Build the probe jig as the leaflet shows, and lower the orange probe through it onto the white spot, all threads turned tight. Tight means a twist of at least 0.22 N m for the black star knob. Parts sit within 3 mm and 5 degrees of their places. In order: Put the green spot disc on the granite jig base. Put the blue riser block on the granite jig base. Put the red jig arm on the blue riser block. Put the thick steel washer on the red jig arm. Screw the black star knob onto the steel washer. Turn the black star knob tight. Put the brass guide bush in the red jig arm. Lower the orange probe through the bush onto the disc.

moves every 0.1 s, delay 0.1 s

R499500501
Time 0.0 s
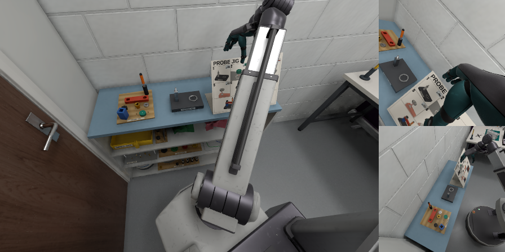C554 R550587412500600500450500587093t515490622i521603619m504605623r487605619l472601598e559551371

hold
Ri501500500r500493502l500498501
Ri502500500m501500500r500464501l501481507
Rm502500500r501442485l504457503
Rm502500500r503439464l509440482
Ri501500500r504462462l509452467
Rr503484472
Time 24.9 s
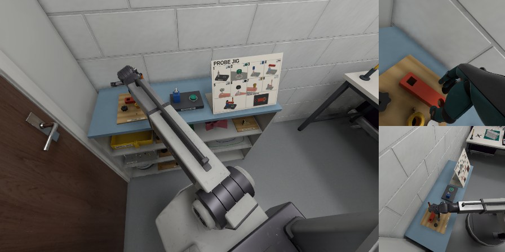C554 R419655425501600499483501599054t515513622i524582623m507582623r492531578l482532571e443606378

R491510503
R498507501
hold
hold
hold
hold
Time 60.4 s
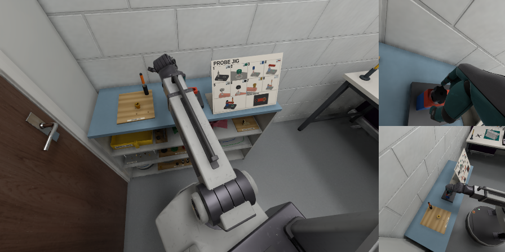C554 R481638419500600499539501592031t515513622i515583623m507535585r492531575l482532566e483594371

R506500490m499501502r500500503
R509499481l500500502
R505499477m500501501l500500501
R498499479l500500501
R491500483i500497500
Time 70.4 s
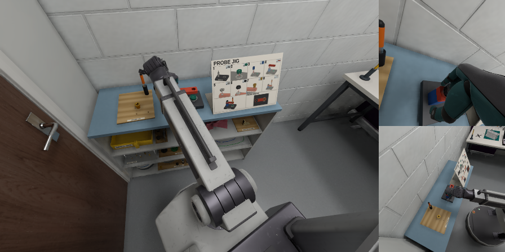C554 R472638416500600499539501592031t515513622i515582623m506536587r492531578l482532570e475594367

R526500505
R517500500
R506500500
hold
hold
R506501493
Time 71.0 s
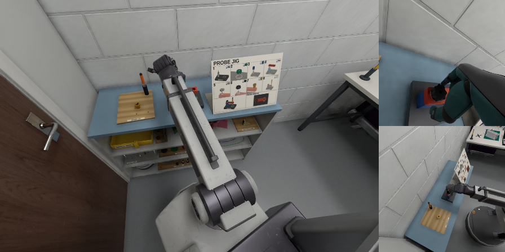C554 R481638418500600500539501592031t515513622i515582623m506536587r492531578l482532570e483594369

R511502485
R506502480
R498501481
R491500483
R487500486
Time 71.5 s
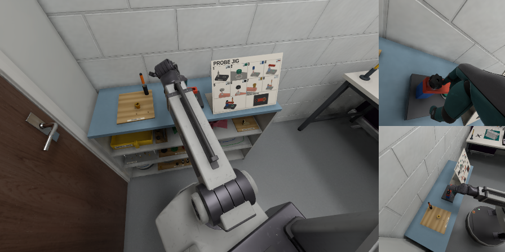C554 R483638411500600500539500592033t515513622i514586623m506536587r492531578l482532570e485595362

R482500492i502495501
R479500499i503496501
R479501509i503498500
R483501516i503503500
R487500520i501505500
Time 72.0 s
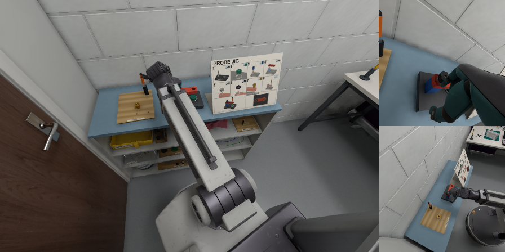C554 R473640410500600500540500591028t515513622i516576623m506536587r492531578l482532570e475596363

R492500523i500509500
R503500524i499507500
R514500522i499502500
R522501513i499500500
R525501505
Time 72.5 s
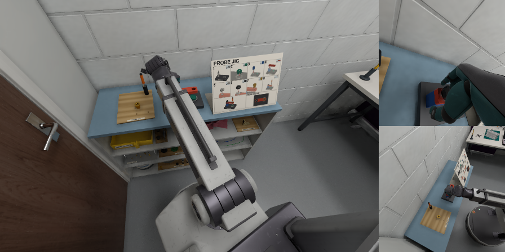C554 R475638419500600499539501592032t515513622i516583623m506536587r492531578l482532570e479594371

R517500500
hold
hold
hold
R500494501
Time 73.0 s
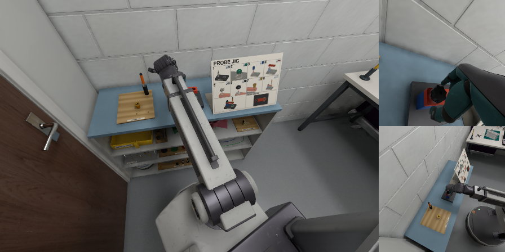C554 R481638419500600500539501592032t515513622i515583623m506536587r492531578l482532570e483594370

R501488501
R505485502500497500500
R511485504500493500500
R521490506500489500500
R528496507500485500500
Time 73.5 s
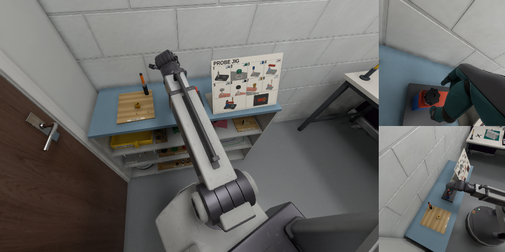C554 R484632420500600500532500595032t515513622i515583623m506536587r492531578l482532570e489589371

R531503507500482500500
R531508507500481500500
R530513507501481500500
R528516507501481500500
R523521506500483500500
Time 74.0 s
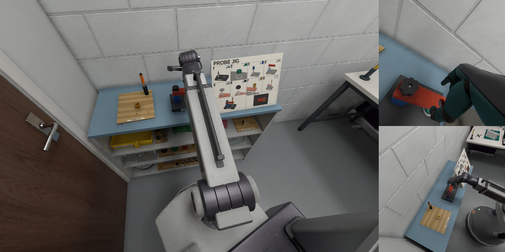C554 R499635423500600500502500600032t515513622i515583623m506536587r492531578l482532570e506591372

R516523504500487500500
R509520502500493500500
R503515501
R500508500
R499503501500500500500
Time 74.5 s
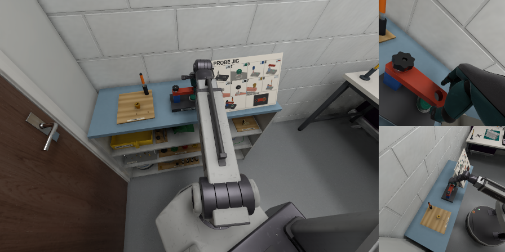C554 R506645425500600500482500598032t515513622i515583623m506536587r492531578l482532570e516600374

R499500501
hold
hold
R499500503
R499500506
R499500506
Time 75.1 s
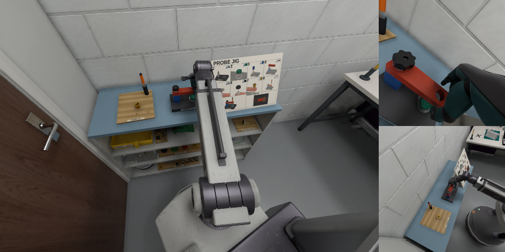C554 R506645425500600500482500598032t515513622i515583623m506536587r492531578l482532570e516600375

hold
hold
Rt501500499
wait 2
R500498500
R500496498t500501500
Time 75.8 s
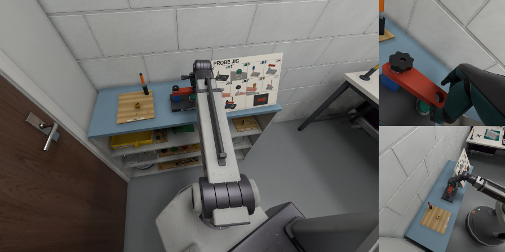C554 R506645426500600500482500598032t515512622i515583623m506536587r492531578l482532570e516600376

R500493499
R499490500500499499500t500500501
R496490499501493497500t500503501i500497500
R491491498501485495500t500503500
R488492498502478493500
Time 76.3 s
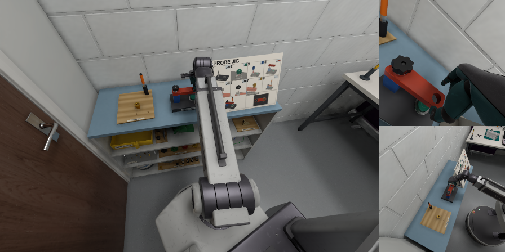C554 R505641425502600501478500598031t515513622i515582623m506536587r492531578l482532570e516597375

R486492497504473492500t500509498i500492500m500500499r500500498l501500499
R486492496505470492500t500498500i499500500m501500500r500500499l501500500
R487491496505468492500t500501500i500496500m500500499
R488492496505468493500t500497501i500503500m500500501l500500501
R488492496506468495500
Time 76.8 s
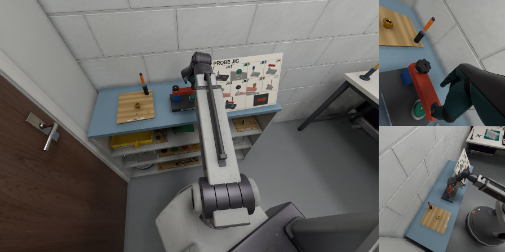C554 R498636423515598514429500570024t515517622i515577623m507536586r492531578l482532570e515592376

R489493497505468497500t500498500
R490493497505467498500t500499500
R490494497504467499500
R489495497502468500500
R489496498500468500500
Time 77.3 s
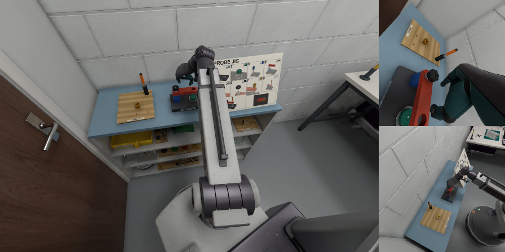C554 R493632422508595530403501523027t515516622i515579623m506536587r492531578l482532570e518590380

R489497498499467500500
R488499498498467500500
R487501498497467500500
R486505499497467499500
R487509499496468499500
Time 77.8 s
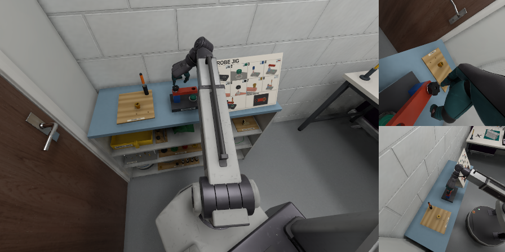C554 R485631420489595529407501463027t515516622i515579623m506536587r492531578l482532570e516588395

R490513500496473498500
R494515501497480498500t500502500i500502500
R497514500498488499500t500505500i500498500
R499512500t500508500i500494500
Rt500510500i500492500
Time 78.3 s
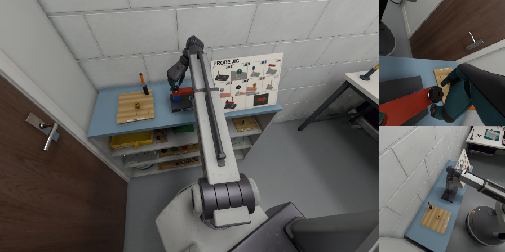C554 R481637419481597518432500427025t515517622i515580623m506536587r492531578l482532570e509593409

R500502501t500508500i500493500
Rt500498500i500493500
Rt500505498i500489499m500500499
Rt502521493i503474494m500499496r500499496l501500498
Rt504535485i506462487m500498496l502499496
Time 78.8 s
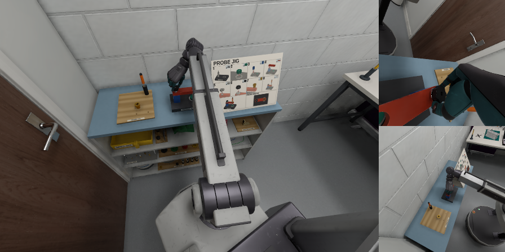C554 R481639419481597518432500426015t515523622i515571623m506536587r492531578l482532570e509594409

R501500501500502500500t505539482i508458483m500498496r500499496
R500500501500511500500i508458483m500498496r500499496l502499496
R500500501500522500500m500498496r500499496l501499496
R499500500500533500500m500499496r500499496l501499496
R499500500500542500500t504538482m500499496r500499496l501500496
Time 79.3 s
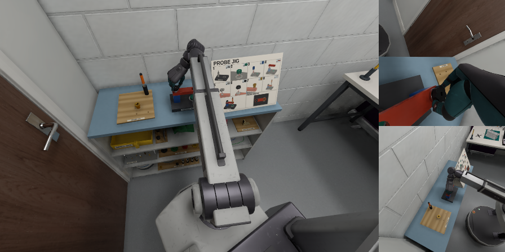C554 R481639419486597521417500443011t516525622i515570623m507533580r492530572l483530563e511595401

R499500500501546500500m500499496r500499496l501500497
R498500500501547500500i508457483m500499496r500499496l501500497
R498500501501547500500m500499496r500499496l500500498
R499500501501546500500m500499496r500500496
R499500501501546500500
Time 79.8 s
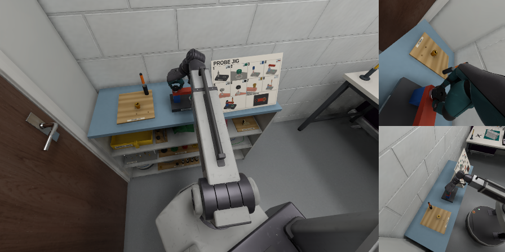C554 R480639419507597524403501525011t515525622i515570623m507532574r492528567l483530558e507595378

R498500502501546500500m500500497r500500497l500501499
R499500502501546500500
R499500503501546499500
R499501503501547499500
R499500503501547499500
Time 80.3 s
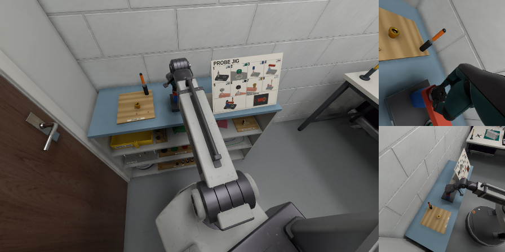C554 R480639419523597511456501590011t515525622i515570623m507532571r492528564l483531557e490596368

R500500503500546499500
R501501503500546499500
R501500503500547499500
R502500503500547499500
R502500503499546499500t510538482m500500499r499501498
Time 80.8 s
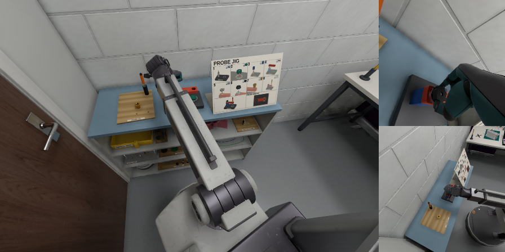C554 R480639420524597492532500595011t511525622i516570623m507532571r492528564l483531557e474595374

R502500503499544500500
R500500502499531500500
R499499501499518500500t517539482i506461484r500500499
R500500500500499500500t520539481
hold
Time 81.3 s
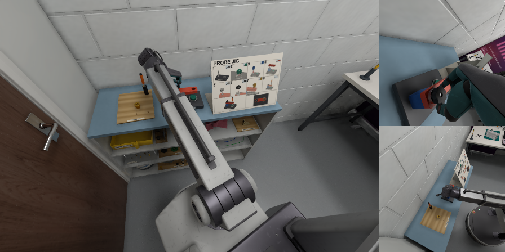C554 R481639420516597480582499557010t504525621i517567623m507532570r492529564l483531556e463595389

Rt521540480
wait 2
R499500502t518537484i505465487
R499499502t509518495i501484496
Rt500500499i500501500r500501500l499500500
R499499501t500499500r500501500l501500500
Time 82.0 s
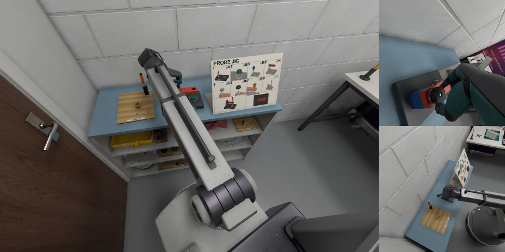C554 R481639420517597481578498562011t506523622i516567623m507532570r492529564l483531556e464595387

Ri500501500r500499500l501500500
Rt502500500r500499500l501500500
Rt501499500i500501500
Rt503495500i500505500m500500503r500500502l500500502
Rt506493500i499509500r500500505l500501505
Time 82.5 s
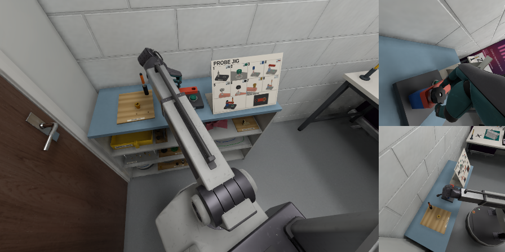C554 R481639420517597481579499562017t507520622i517571623m507532571r492528565l483531556e464595388

Rt507493500i499511500m500502511r499502508l500499508
Rt505496500i499507500m500503512r499501506l500500506
Ri499502500l500499506
R500496501t502500500m499503506r500501503l500500505
R500490501t502499501i500503500m499502504r500502505l500502507
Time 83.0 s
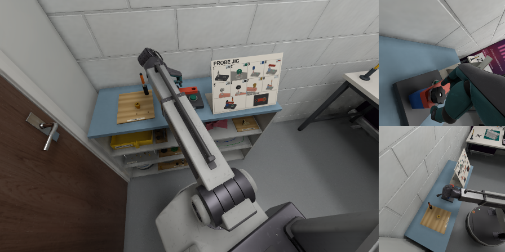C554 R481638420517597481579499562029t514514622i515581623m507535584r492529573l482530565e464595388

R495486500500498500500t501503500i500500499
R488485498501495501500t500504500i500499500l500502503
R474489495502489502500i500496500
R461496493503483503500t500504499i500493500
R452506491503477504500t500497500i499500500
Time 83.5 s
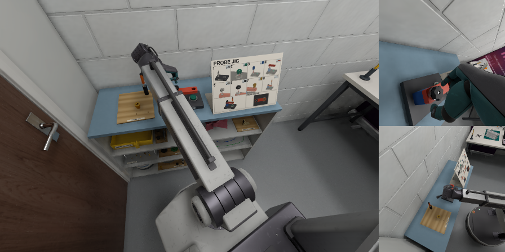C554 R473632418517597485571499571026t515517622i515580623m506536587r492532578l482532570e461589384

R450515491503474506500t500499500i500499500
R450521491503472507500t501508499i501489499m500499499r500499498l501500499
R451524491503470508500t502524494i503473495m501498496r500499496l501499497
R452525492502470508500t500499500i500502500m501500500r499500500l500500501
R453525493501472508500t499492502m500501501r500500501
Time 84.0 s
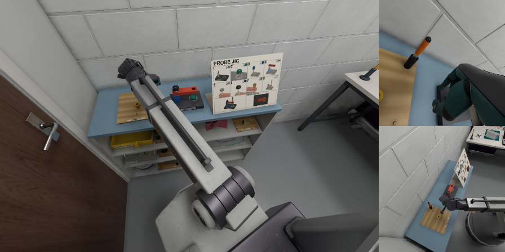C554 R443643413510599498522500598003t516531619i517562621m507535585r491531576l482532568e451598367

R455524493500475508500i498516502
R456522493500477507500
R465517496500483505500
R473514497500488504500
R484510499499494503500
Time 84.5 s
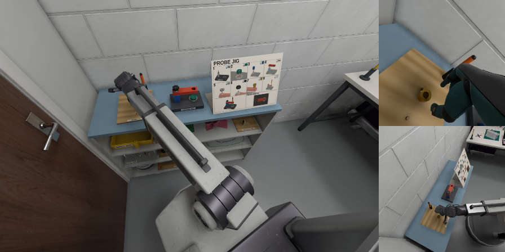C554 R422653410501600500486500599024t515518622i515578623m506536586r492531578l482532570e445606364

R494508500499497502500
R499505501
R501502501
hold
hold
hold
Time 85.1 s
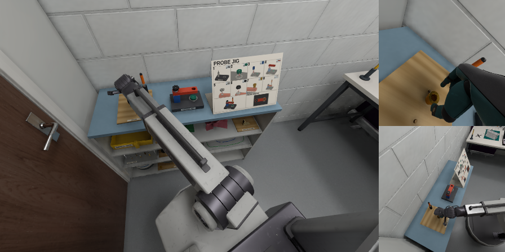C554 R421655410500600500483500599024t515518622i515578623m506536586r492531578l482532570e445608365

hold
hold
R501500501
hold
R501500501
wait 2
R500503500
R500507500
R500512500
R501514500501500500500t500504500i500502500
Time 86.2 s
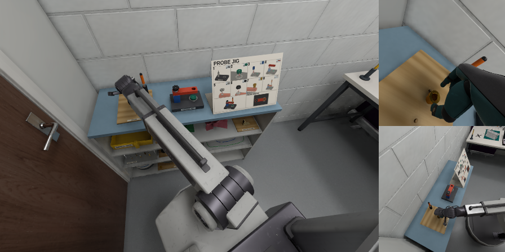C554 R421657410500600499483500599024t515518622i515578623m506536586r492531578l482532570e445609365

R501512500t500507500i500499500
R501508501t500510500i500495500
Rt500511500i500492500
Rt500504500i500493500
Rt500496500i500492500
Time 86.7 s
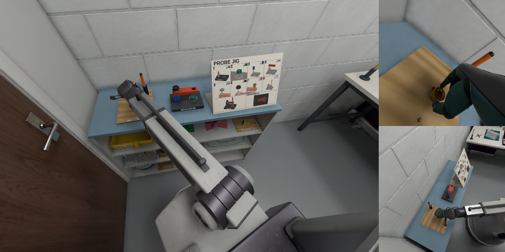C554 R421662410500600500483499599011t515528623i515573623m506536586r492531578l482532570e445614364

Rt501503498
Rt501512496i501489498m500499497r500499497l501500498
Rt502520494i502487498m500498496r500499496l502499496
R500499501i502486497m500498496r500499496
R500494501i502485497m500498496r500499496l502499496
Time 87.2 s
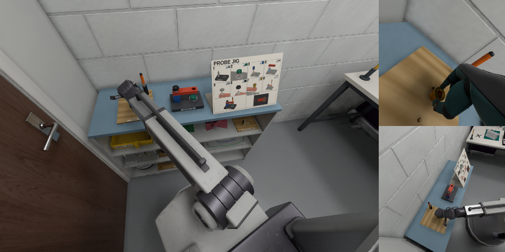C554 R421662410500600500483500599009t515528622i515570623m506535584r492530576l482531568e445614364

R502487501t501515495i502484497m500498496r500499496l502499496
R510476502m500499496r500499496l501499496
R519467504m500499496r500499496l501499496
R530463506m500499496r500499496
R537466507m500499496r500499496l501500498
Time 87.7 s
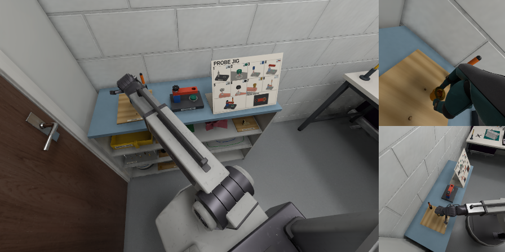C554 R426650411500600501483499599008t515528622i515569623m506533578r492529570l484530561e452602365

R543469508t502515495m501499496r500499496l500501498
R546472508m501499496r500499496
R548475509m500499496r500500496l500501499
R548478509
R550480510500500499500m500500497l500501499
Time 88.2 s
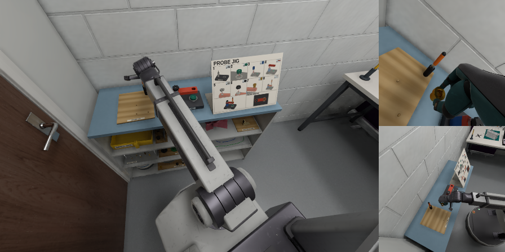C554 R448636414499600500483499599007t515528622i515569623m507532572r492528566l483530558e469592367

R551482510
R551485509m500501499r500501498
R552488509
R552491510
R553496510
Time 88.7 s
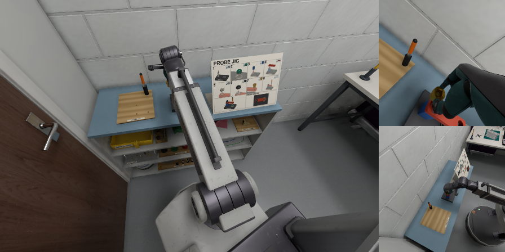C554 R475627419500600500483499598007t515529622i515569623m507532570r492529564l483531557e491585370

R553503510
R549508509
R542514508
R531518506
R516517503
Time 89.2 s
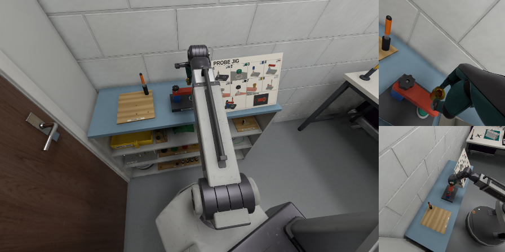C554 R503630424499600500483500598007t515529622i515569623m507533570r492529564l483531557e515589374

R506513501
R501507501
hold
hold
hold
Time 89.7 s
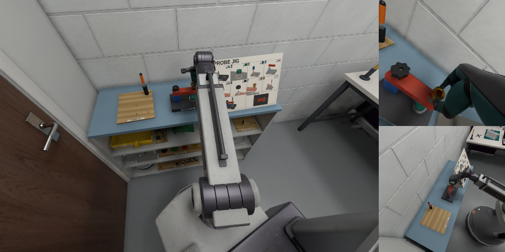C554 R506635424500600500483500599007t515529621i515569623m507533570r492529564l483531557e516592374

hold
hold
R499500500
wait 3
R500501500
R501503499501499501500
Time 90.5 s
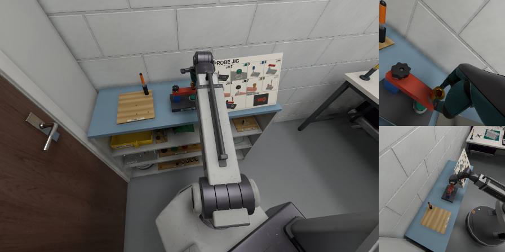C554 R506635424500600500483500599007t515529621i515569623m507533570r492529564l483531557e516592373

R502504498502499502500
R502505499502500502500
R501505500
R500505501
R499506501
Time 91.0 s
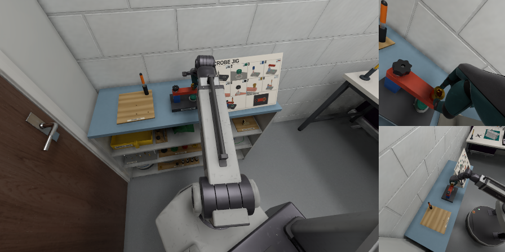C554 R507637423498600503482497598007t515529621i515569623m507533570r492529564l483531557e518594371

R499506501
R500506500
R500506500
R500506501
R500504501
